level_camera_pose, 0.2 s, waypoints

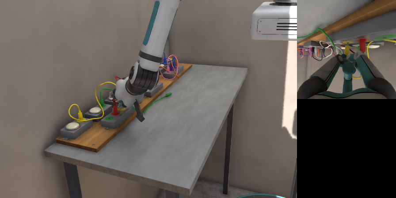R -117 393 956, -37 58 73, -75 -65 14, 23, tips 0 23 110, -7 6 129, 1 12 143, 16 -17 83, -9 0 144. Base. Camera 473, -2 38 92, 100 5 0
R471598489463558573425435514023t500500500i500500500m500500500r500500500l500500500 B500500500

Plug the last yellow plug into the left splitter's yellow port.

R471598489463558573425435514020t500504495i490500489m493489492r497501510l513507491
